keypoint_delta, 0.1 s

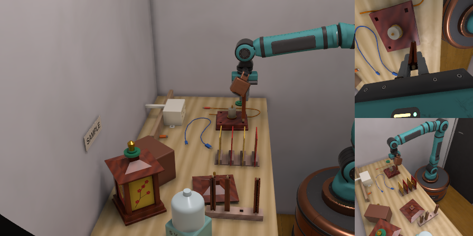R 261 765 1640, 0 100 0, 99 0 -11, 16. Camera 1723, -2 46 89, 100 5 0

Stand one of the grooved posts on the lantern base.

R500509500515500497484500501
